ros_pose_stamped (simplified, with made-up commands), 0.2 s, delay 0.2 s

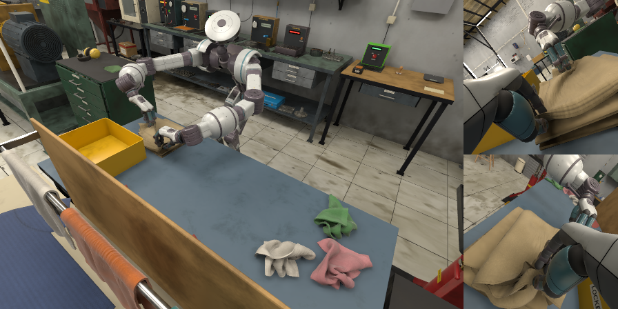R 859 7 73, 1 6 -100, 1 100 6, 12, tips 21 42 153, 30 75 154, 6 74 154. L 945 233 63, 8 -46 -89, -16 87 -46, 6, tips 22 -46 152, 29 -73 154, 6 -73 154. Base. Camera 1586 1126 825, -65 -45 -61, -60 80 5
right_pose: {position: {x: 0.8594, y: 0.0065, z: 0.0732}, orientation: {x: 0.003, y: 1.000, z: 0.030, w: 0.004}}
right_gripper: {position: 0.0118}
right_thumb: {thumb_x: 0.0213, thumb_y: 0.0422, thumb_z: 0.1528}
right_index: {index_x: 0.0299, index_y: 0.0748, index_z: 0.1544}
right_middle: {middle_x: 0.0058, middle_y: 0.0741, middle_z: 0.1543}
left_pose: {position: {x: 0.9446, y: 0.2331, z: 0.0631}, orientation: {x: -0.089, y: 0.967, z: -0.237, w: 0.018}}
left_gripper: {position: 0.0065}
left_thumb: {thumb_x: 0.0218, thumb_y: -0.0460, thumb_z: 0.1521}
left_index: {index_x: 0.0295, index_y: -0.0729, index_z: 0.1539}
left_middle: {middle_x: 0.0058, middle_y: -0.0729, middle_z: 0.1540}
base: {forward: 0.0000, left: 0.0000, turn_left: 0.000}

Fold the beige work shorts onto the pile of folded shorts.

right_pose: {position: {x: 0.8602, y: 0.0025, z: 0.0723}, orientation: {x: 0.003, y: 1.000, z: 0.030, w: 0.004}}
right_gripper: {position: 0.0251}
right_thumb: {thumb_x: 0.0211, thumb_y: 0.0348, thumb_z: 0.1532}
right_index: {index_x: 0.0299, index_y: 0.0837, index_z: 0.1544}
right_middle: {middle_x: 0.0057, middle_y: 0.0809, middle_z: 0.1542}
left_pose: {position: {x: 0.9443, y: 0.2320, z: 0.0644}, orientation: {x: -0.089, y: 0.967, z: -0.237, w: 0.018}}
left_gripper: {position: 0.0226}
left_thumb: {thumb_x: 0.0210, thumb_y: -0.0356, thumb_z: 0.1531}
left_index: {index_x: 0.0295, index_y: -0.0803, index_z: 0.1543}
left_middle: {middle_x: 0.0058, middle_y: -0.0803, middle_z: 0.1542}
base: {forward: 0.0001, left: -0.0001, turn_left: 0.000}
